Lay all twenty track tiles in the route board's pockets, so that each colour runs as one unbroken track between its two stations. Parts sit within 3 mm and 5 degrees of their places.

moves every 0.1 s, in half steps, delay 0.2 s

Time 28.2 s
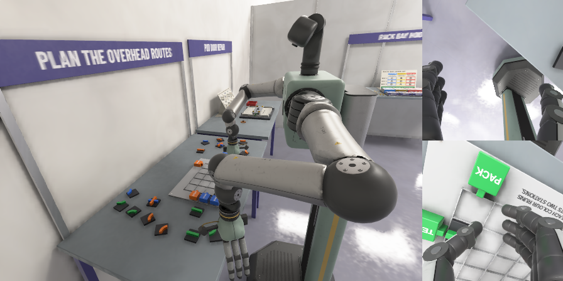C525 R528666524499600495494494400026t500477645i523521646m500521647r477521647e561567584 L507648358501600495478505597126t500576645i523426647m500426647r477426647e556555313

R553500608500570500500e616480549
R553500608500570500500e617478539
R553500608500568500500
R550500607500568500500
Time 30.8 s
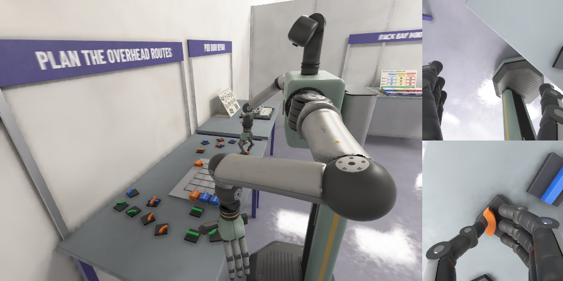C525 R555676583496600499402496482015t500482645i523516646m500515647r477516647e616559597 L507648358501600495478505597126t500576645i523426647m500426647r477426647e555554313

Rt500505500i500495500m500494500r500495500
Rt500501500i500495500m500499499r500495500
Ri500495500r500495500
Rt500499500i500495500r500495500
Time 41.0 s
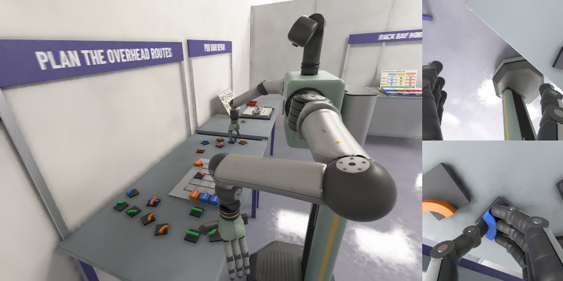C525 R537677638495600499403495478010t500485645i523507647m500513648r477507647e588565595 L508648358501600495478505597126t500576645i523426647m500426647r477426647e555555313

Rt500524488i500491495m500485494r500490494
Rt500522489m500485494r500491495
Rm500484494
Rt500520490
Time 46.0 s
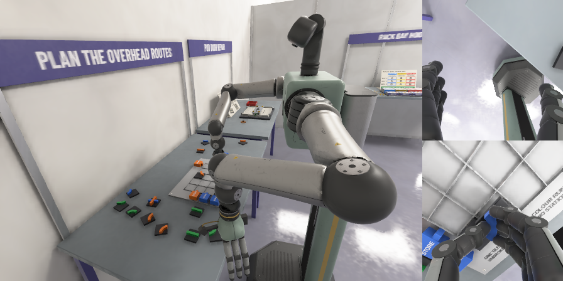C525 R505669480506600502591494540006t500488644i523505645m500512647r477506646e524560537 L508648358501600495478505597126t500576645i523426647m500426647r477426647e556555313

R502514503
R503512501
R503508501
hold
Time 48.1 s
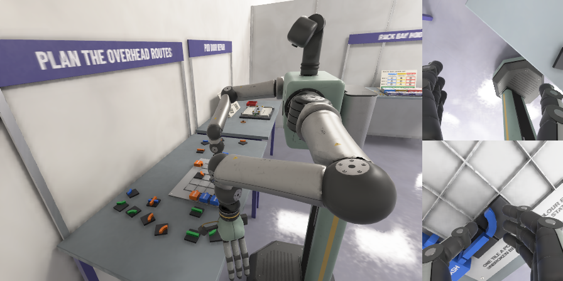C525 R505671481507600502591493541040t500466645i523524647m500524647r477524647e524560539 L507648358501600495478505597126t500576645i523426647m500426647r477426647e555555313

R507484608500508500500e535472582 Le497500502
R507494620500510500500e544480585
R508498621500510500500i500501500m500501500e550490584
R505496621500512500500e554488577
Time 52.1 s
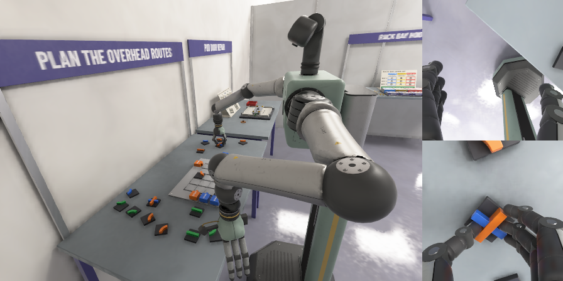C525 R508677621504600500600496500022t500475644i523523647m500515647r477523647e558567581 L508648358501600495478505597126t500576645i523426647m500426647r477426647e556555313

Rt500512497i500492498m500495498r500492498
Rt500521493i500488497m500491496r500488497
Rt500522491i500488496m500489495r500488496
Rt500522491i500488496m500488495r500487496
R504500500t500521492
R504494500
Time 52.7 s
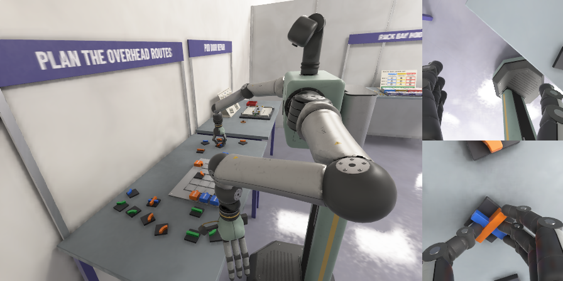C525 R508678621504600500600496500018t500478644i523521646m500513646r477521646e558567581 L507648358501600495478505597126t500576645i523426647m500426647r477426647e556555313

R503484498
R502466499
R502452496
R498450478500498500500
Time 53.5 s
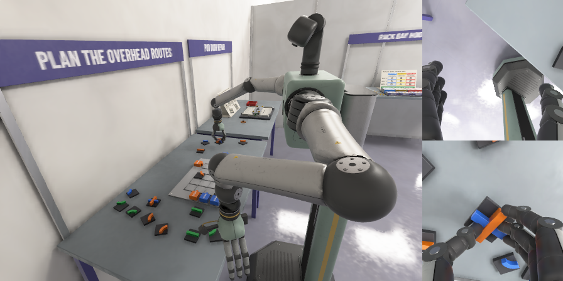C525 R506666611504600500600496503018t500478644i523521646m500513646r477520646e563556587 L508648358501600495478505597126t500576645i523426647m500426647r477426647e556555313

R472496377500490500500
R474498378500490500500
R475498380500490500500
R475500380500490500500
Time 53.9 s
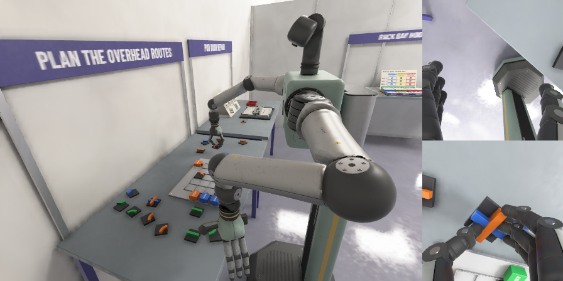C525 R500664585505600501599495510018t500478644i523521646m500513646r477520646e561555585 L507648358501600495478505597126t500576645i523426647m500426647r477426647e556555313

R474500378497490499500
R475500380497490499500
R475498380498490501500
R475498380500490500500
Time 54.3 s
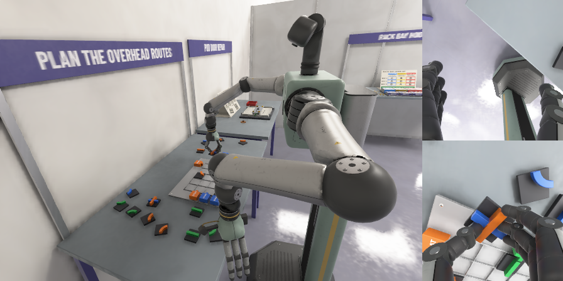C525 R494665558505600501598495518018t500478644i523521646m500513646r477520646e551556578 L507648358501600495478505597126t500576645i523426647m500426647r477426647e556555313

R473498381500490500500
R473498381500490500500
R475498380500490500500e441506426
R475500380500490500500e444504419
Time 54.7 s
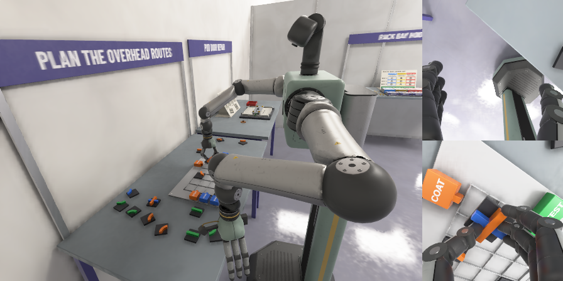C525 R488665532505600501597495525018t500478644i523521646m500513646r477520646e539558566 L507648358501600495478505597126t500576645i523426647m500426647r477426647e556555313

R473500381498490501500
R474500383498490501500
R475500380501490502500
R474502383501492502500
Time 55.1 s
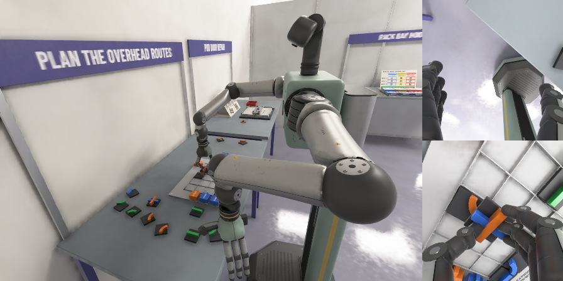C525 R482665506505600501594495532018t500478644i523521646m500513646r477520646e528560548 L507648358501600495478505597126t500576645i523426647m500426647r477426647e556555313

R475504384498492501500
R482508413498492501500
R490510445
R496506477
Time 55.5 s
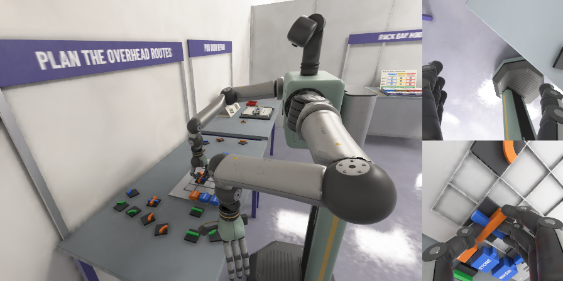C525 R477666482505600502592495538018t500478644i523521646m500513646r477520646e522563527 L507648358501600495478505597126t500576645i523426647m500426647r477426647e556555313

R500500496
hold
hold
R503514501500498500500
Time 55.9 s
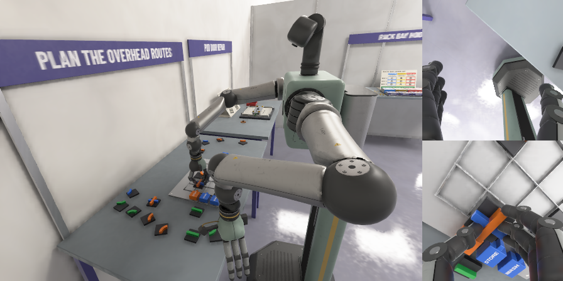C525 R476667479505600502592495538018t500478644i523521646m500513646r477520646e521564523 L507648358501600495478505597126t500576645i523426647m500426647r477426647e555555313

R503528501
R504528502
R504520502
R504516502
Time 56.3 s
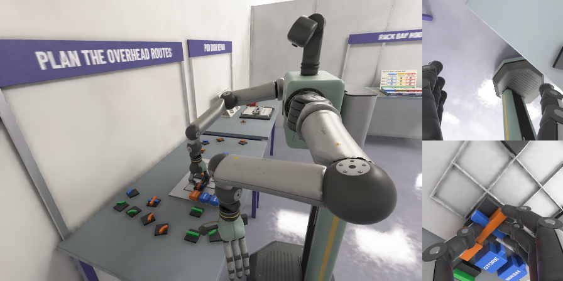C525 R476672479505600502592495539018t500478644i523521646m500513646r477520646e521567522 L507648358501600495478505597126t500576645i523426647m500426647r477426647e556555313

R503512501
R503506501
hold
hold
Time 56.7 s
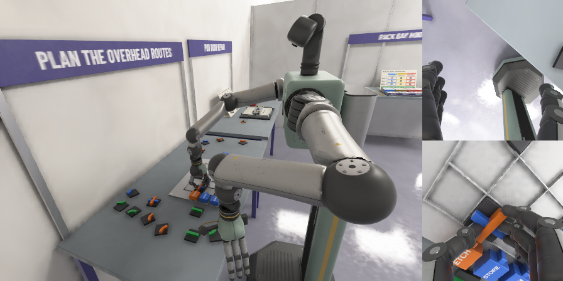C525 R476675479505600502592495539018t500478644i523521646m500513646r477520646e522568521 L508648358501600495478505597126t500576645i523426647m500426647r477426647e556555313

Rt500511497i500494498m500494498r500493498
R504498502t500499500i500499500m500499500r500499500
Ri500501500m500501500r500501500
R503496501
Rt500500499i500501500m500501500r500501500
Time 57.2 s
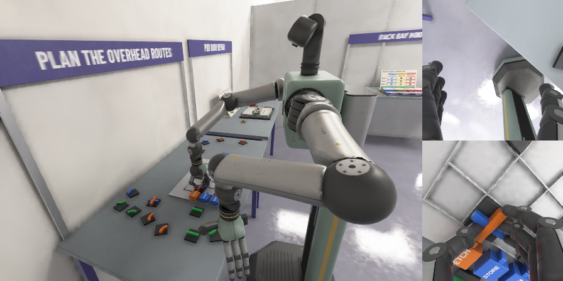C525 R476675479505600502592495539020t500476644i523521646m500514647r477521647e522568521 L507648358501600495478505597126t500576645i523426647m500426647r477426647e555555313

Rt500499500i500501500m500501500r500501500
Rt500495500i500505500m500506500r500505500
Rt500491501i500509500m500514500r500509500
Rt500490501m500515500
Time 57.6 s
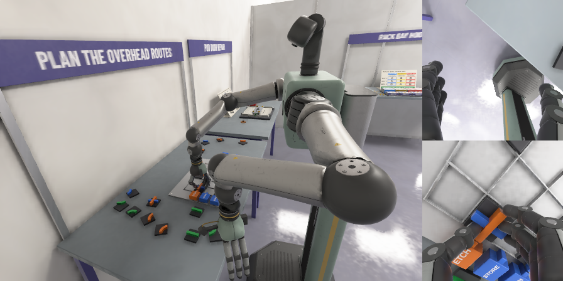C525 R476675479505600502592495539024t500474644i523524647m500516646r477523647e522568521 L507648358501600495478505597126t500576645i523426647m500426647r477426647e556555313

Rt500495501i500504500m500510500r500504500
Rt500499500
R501490502t500504500i500496500m500495500r500495500
R504476502t500508500i500495500m500495500r500494500
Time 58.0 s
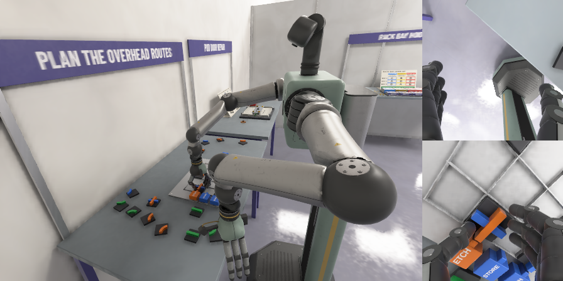C525 R476674479505600502592495539045t500467645i523531647m500530647r477530647e522568521 L507648358501600495478505597126t500576645i523426647m500426647r477426647e556555313

R508468514500508500500t500510500i500495500m500495500
R516468535500522500500t500505500i500495500m500495500r500494500
R527474565500542500500t500505500i500495500e516484577
R542482596498564501500i500499500m500499500r500498500e527480607
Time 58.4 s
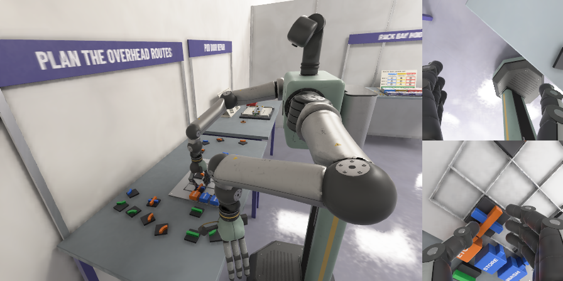C525 R477669482505600502595495532031t500475645i523525647m500524647r477524647e522565527 L507648358501600495478505597126t500576645i523426647m500426647r477426647e556555313

R552490618498578501500t500510498i500496499m500496499r500495499e542488624
R553496622499582498500t500501500i500499500m500499500r500499500
R551498619499582498500i500498500
R549498617500582500500
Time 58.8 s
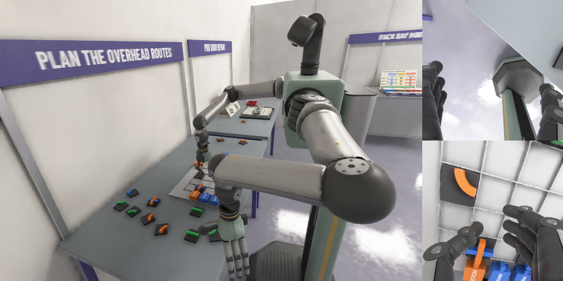C525 R486666505505600498598495479022t500480644i523522646m500520646r477520646e531563553 L508648358501600495478505597126t500576645i523426647m500426647r477426647e556555313

R552500618500582500500
R554500621499582498500
R553500620500580500500e583498576
R552500621500582500500
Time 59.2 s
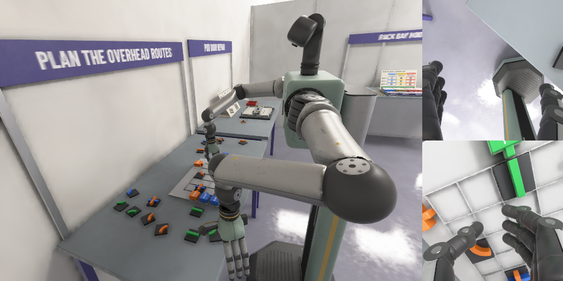C525 R497666531503600496567495426025t500478645i523521646m500521646r477521647e548565574 L507648358501600495478505597126t500576645i523426647m500426647r477426647e556555313

R550500619500582500500
R550502619500582500500
R550504619500580500500
R550508619500580500500
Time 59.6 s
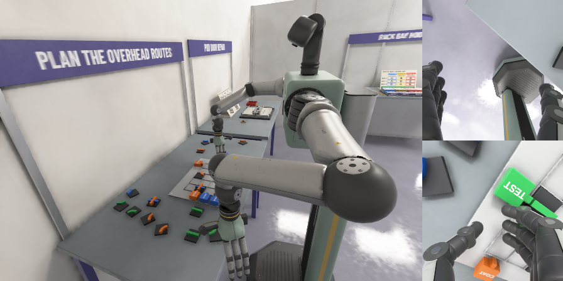C525 R507667557500600495512495401025t500478645i523521646m500521646r477521647e568565588 L508648358501600495478505597126t500576645i523426647m500426647r477426647e556555313

R545510601500570500500
R532514572500550500500
R516512539500528500500
R507504515
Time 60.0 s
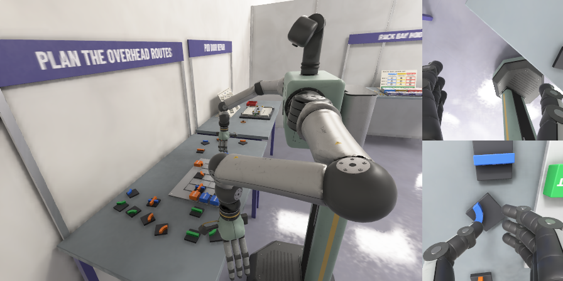C525 R516669579498600495462495408025t500478645i523521646m500521646r477521647e583565594 L508648359501600495478505597126t500576645i523426647m500426647r477426647e556555313

hold
hold
hold
R502516499500502500500t500503500i500497500m500497500r500496500
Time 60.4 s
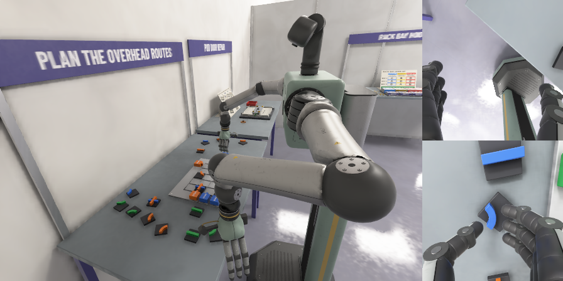C525 R517670581498600495458495410025t500478645i523521646m500521646r477521647e584565594 L507648358501600495478505597126t500576645i523426647m500426647r477426647e555555313

R502530499t500504500i500496500m500495500r500495500
R502532499t500504500i500496500r500494500
R501524497t500504500i500496500m500495500r500494500
R502516499t500504500i500496500m500495500r500494500
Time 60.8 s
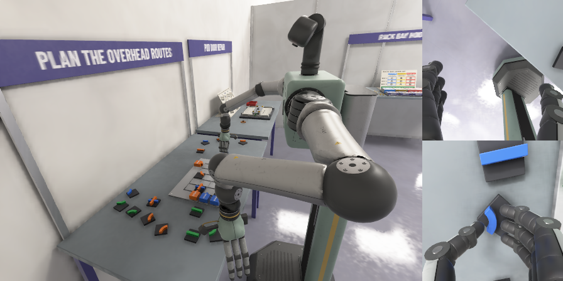C525 R517675581498600495457495410019t500481645i523518646m500517647r477516647e582568593 L508648358501600495478505597126t500576645i523426647m500426647r477426647e556555313

R503508501t500504500i500496500m500495500r500494500
Rt500504500i500495500m500495500r500494500
R502502499t500504500i500495500m500499500r500494500
Rt500504500i500495500m500500499r500494499
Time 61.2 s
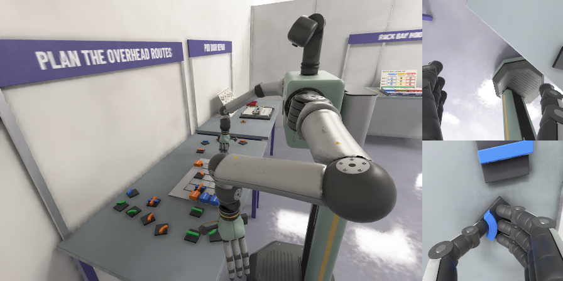C525 R516677581498600495457495410010t500485645i523513646m500513647r477510647e582569593 L508648358501600495478505597126t500576645i523426647m500426647r477426647e556555313

Rt500499500i500495500
Ri500495500r500499499
Ri500495500
Rt500508497i500497498m500496499r500495498
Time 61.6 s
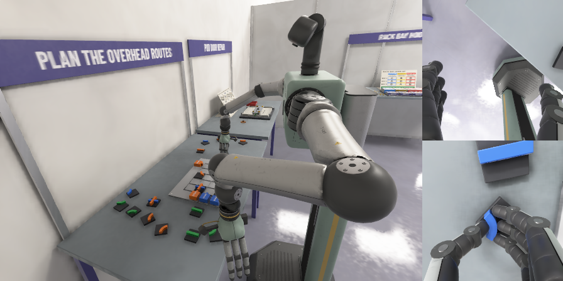C525 R516677580498600495457495410010t500486644i523507647m500514646r477506647e581569593 L508648358501600495478505597126t500576645i523426647m500426647r477426647e555555313

Rt500517493i500494496m500492497r500491496
Rt500523489i500492495m500488496r500487495
Rt500521490i500491496
Rt500519490i500490495m500488495
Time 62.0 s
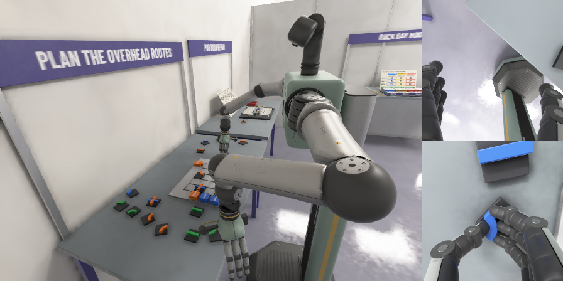C525 R516677581498600495457495410006t500488644i523506646m500513646r477505646e581569593 L507648358501600495478505597126t500576645i523426647m500426647r477426647e555555313

R502494499
R503484501
R503466501r500489494
R501452497
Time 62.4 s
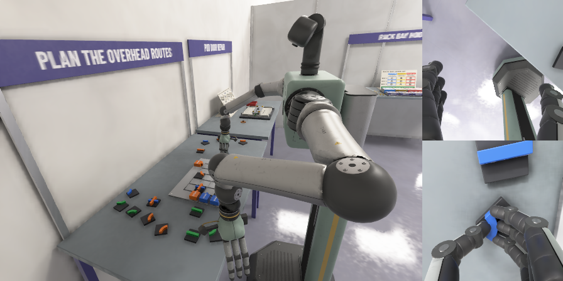C525 R516676580498600495457495410006t500489644i523506646m500513646r477505647e582568593 L507648358501600495478505597126t500576645i523426647m500426647r477426647e556555313

R494450478500488500500
R489458455500472500500
R480470424500452500500
R472482400502436499500e438498479
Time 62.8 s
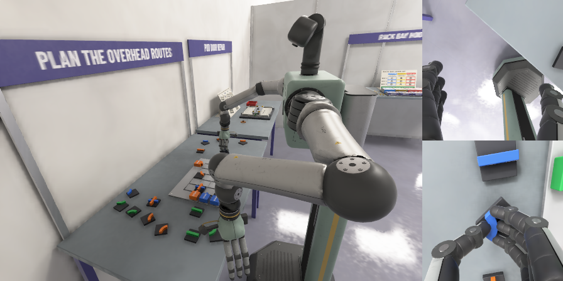C525 R515666576498600495466495406006t500489644i523506646m500513646r477505646e582565594 L508648358501600495478505597126t500576645i523426647m500426647r477426647e556555313

R468492389502428499500e424498471
R469496386500426500500
R469498386499426498500
R470498388499428498500
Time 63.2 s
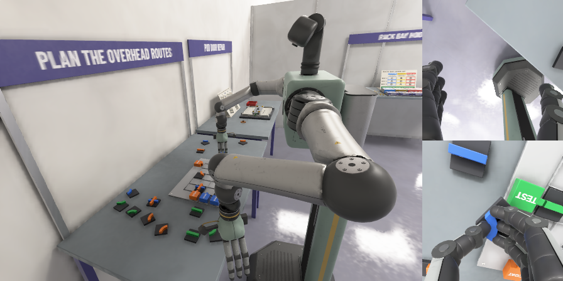C525 R509664553501600495517495402006t500489644i523506646m500513646r477505646e568565588 L507648358501600495478505597126t500576645i523426647m500426647r477426647e555555313

R469498386500428500500
R471498389498428501500e411482434
R470498388498428501500e411474425
R468498389500428500500e416486415
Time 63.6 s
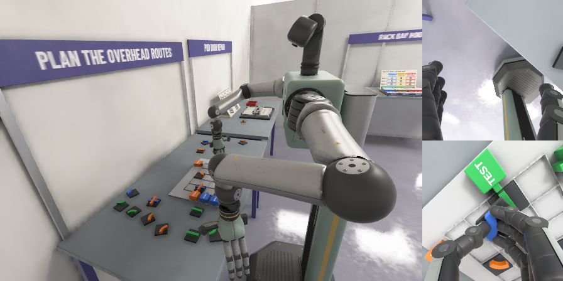C525 R502664528503600496566495425006t500489644i523506646m500513646r477505646e550564576 L507648358501600495478505597126t500576645i523426647m500426647r477426647e556555313

R471500389500428500500e425496410
R470498388500428500500
R471498389500428500500i500491496m500487495
R470500388500428500500
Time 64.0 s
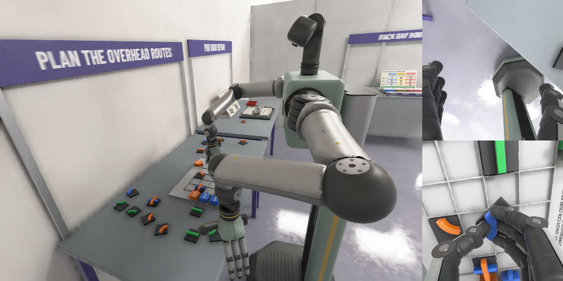C525 R495665503505600499595495470006t500489644i523506646m500513646r477505646e533562556 L507648358501600495478505597126t500576645i523426647m500426647r477426647e556555313

R469504390498428501500
R471506394498430501500
R478510417501446502500
R488510449501466502500
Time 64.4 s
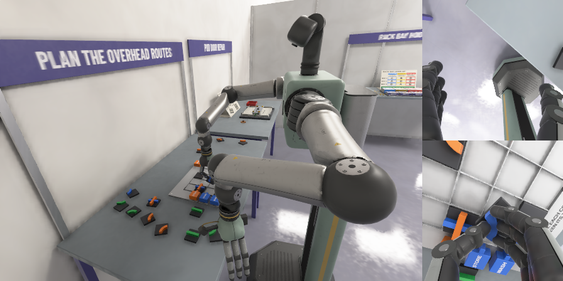C525 R488666479505600501597494524006t500489644i523506646m500513646r477505646e523561532 L507648358501600495478505597126t500576645i523426647m500426647r477426647e556555313

R496506477498482501500
hold
hold
hold
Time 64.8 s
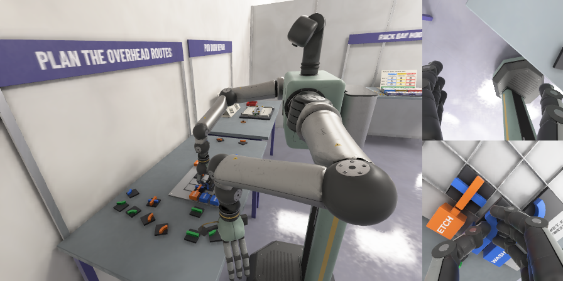C525 R486667472505600502592495539006t500489644i523506646m500513646r477505646e521562524 L507648358501600495478505597126t500576645i523426647m500426647r477426647e555555313

R501514502500496500500
R500528500501492497500
R501530502
R501520502
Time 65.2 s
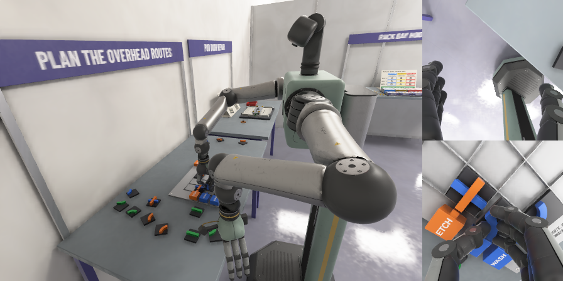C525 R486671472506600502591494542006t500489644i523506646m500513646r477505646e521564522 L507648358501600495478505597126t500576645i523426647m500426647r477426647e556555313

R504514502
R504512502
Rt500518491m500486494r500489495
hold
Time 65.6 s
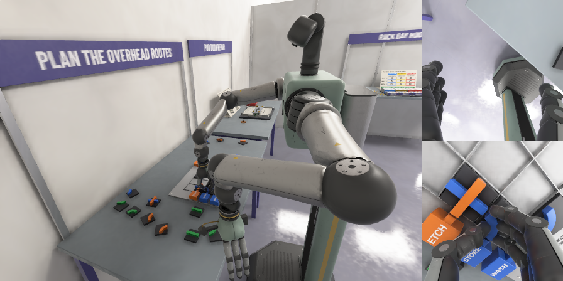C525 R486674472506600502590494543006t500489644i523505645m500512646r477505646e521566521 L507648358501600495478505597126t500576645i523426647m500426647r477426647e556555313

R502500503
hold
Rt500514493i500494497m500490495r500491496
Rt500505498i500498499m500496499r500497499
R502498503t500499500i500501500m500501500r500501500
hold
Rt500499500i500501500m500501500r500501500
Ri500501500m500501500r500501500
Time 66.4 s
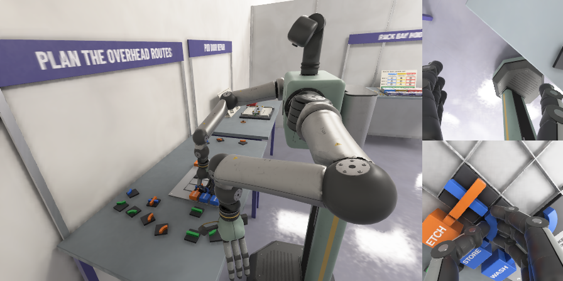C525 R486675472506600502590494543010t500487644i523507646m500514646r477507647e521566521 L507648358501600495478505597126t500576645i523426647m500426647r477426647e555555313

Rt500497500i500503500m500503500r500503500
Rt500492500i500509500m500506500r500509499
Rt500488500i500512500m500508500r500514499
Rt500487501i500510501m500505500r500512500
R503496501t500488501m500502500r500507501
R503484501t500490501i500503500
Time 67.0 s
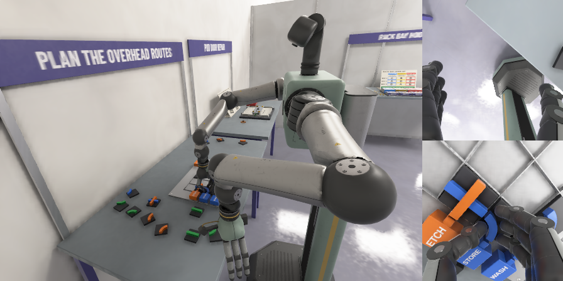C525 R486675472506600502590494542022t500480644i523516646m500520646r477516646e521566521 L507648358501600495478505597126t500576645i523426647m500426647r477426647e555555313

R503468501t500495501i500502500
R503444501t500503501
R504426500t500506500e497448511
R504430500t500506500e495446503
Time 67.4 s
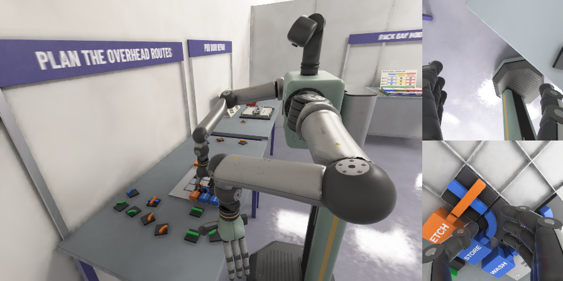C525 R486670472506600502590494542033t500470645i523520646m500521646r477521647e521562523 L507648358501600495478505597126t500576645i523426647m500426647r477426647e555555313

R503444501t500504500e495452499
R503470501e497470495
R501488502
hold
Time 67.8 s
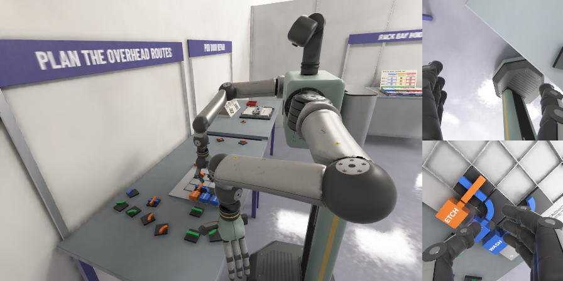C525 R486657472505600502590494543027t500476645i523521646m500521646r477521647e520552524 L508648358501600495478505597126t500576645i523426647m500426647r477426647e556555313

hold
hold
hold
hold
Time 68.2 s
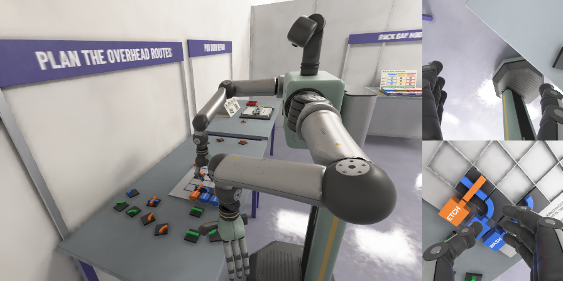C525 R486656472506600502590494543027t500477645i523521646m500521646r477521647e520552524 L507648358501600495478505597126t500576645i523426647m500426647r477426647e556555313

hold
R504498502
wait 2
R503498501
B501497501
B506489506
B513476514
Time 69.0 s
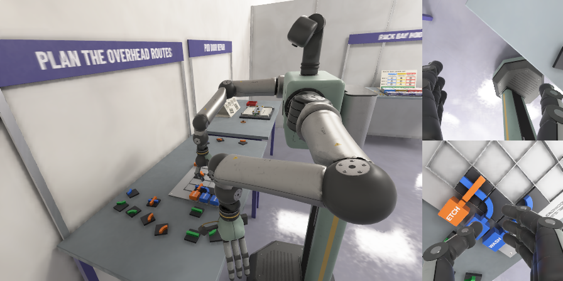C525 R486656472506600502590494543027t500477645i523521646m500521646r477521647e520552525 L508648358501600495478505597126t500576645i523426647m500426647r477426647e556555313

B519464521
B524455526
B527449529
B528449529
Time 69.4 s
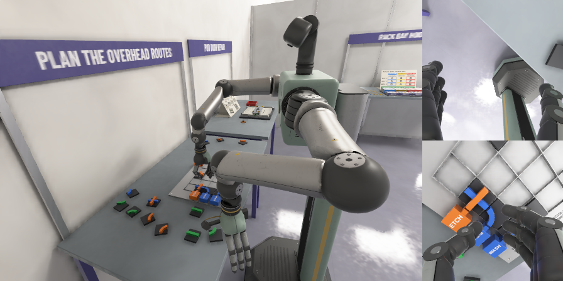C525 R480656483506600503587494549027t500477645i523521646m500521646r477521647e513552536 L510648371501600495471505596126t500576645i523426647m500426647r477426647e559555326

B525453527
B521460524
B516470518
B509483510
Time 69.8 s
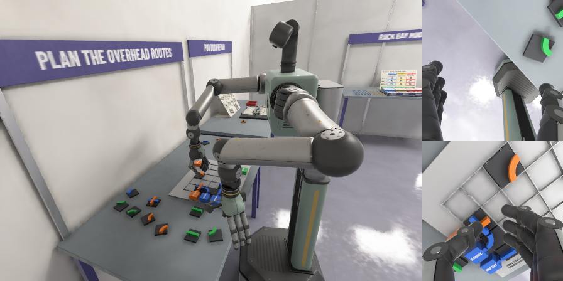C525 R474656494506600503583494555027t500477645i523521646m500521646r477521647e501552549 L511648384502600495465505593126t500576645i523426647m500426647r477426647e566555345

hold
hold
hold
hold
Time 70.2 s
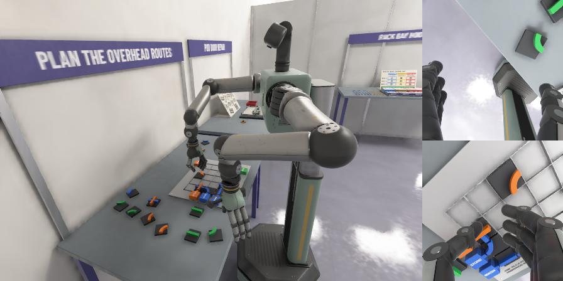C525 R472656496505600503582494556027t500477645i523521646m500521646r477521647e498552553 L512648387502600495463505593126t500576645i523426647m500426647r477426647e567555349

hold
hold
hold
hold
